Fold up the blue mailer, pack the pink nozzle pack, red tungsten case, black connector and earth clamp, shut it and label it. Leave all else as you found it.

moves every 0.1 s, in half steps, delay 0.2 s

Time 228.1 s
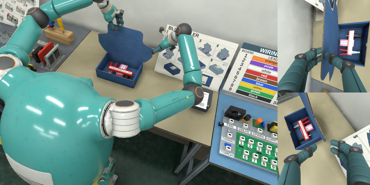C554 R534678457460583538571502570035t500473645i512525646m488526646e564658365 L483662481538589526468539414000t500509645i512493647m488494645e391633450

L495500485522500492500
R500500500 L491502480528500490500
L489504476532500487500e458508499
L491506477528500490500
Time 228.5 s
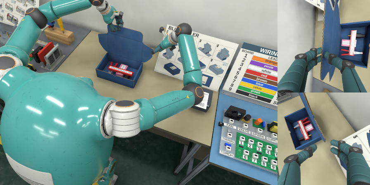C554 R535678457460583538571502571035t500473645i512525646m488526646e564658365 L482662478542583538471552420000t500509645i512492647m488494646e385635450

L493508481524502492500
L495510485522502492500
L495512485522500492500
L493520481527500491500t500482490i500521489m500514493
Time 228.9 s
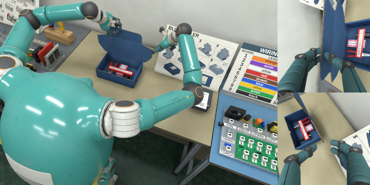C554 R534678457460583538571502571035t500473645i512525646m488526646e564658365 L480662475547572552475567430000t500508644i512492648m488494646e379637450

L491528477531500489500
L491536477533500490500
L492544478533500490500t500484492i500523488m500516492
L494552484530498491500t500486494i500525488m500517492e493552496
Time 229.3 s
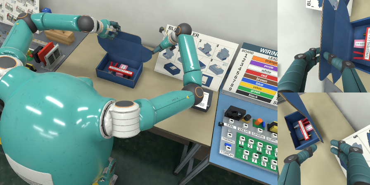C554 R534678457460583538571502571035t500473645i512525646m488526646e564658365 L479664470553552567482584449000t500505643i512489648m488492646e375643449

L495556490530498491500t500486493i500522490m500516492e495556492
L496558495530500491500e495562490
L498552499530500491500e497562486
L501550503530498491500t500485491i500520491e498558484
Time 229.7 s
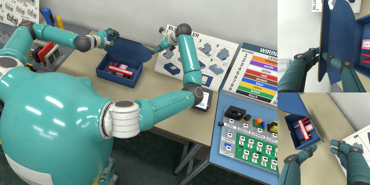C554 R534678457460583538571502570035t500473645i512525646m488526646e564658365 L478671467556532576489594468000t500504643i512490648m488490647e374655448

L501546506528498490500e499554483
L503544509527498491500
L504542512524500492500t500483490i500518492m500518492
L505536515523500494500
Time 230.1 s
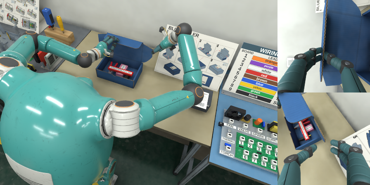C554 R534678457460583538571502570035t500473645i512525646m488526646e564658365 L478678467558509581498600490000t500505643i512491648m488489647e374666444

L505534515520498494500
L505532515515498495500
L505528515511500498500
L503522509507500500500t500481489i500517493
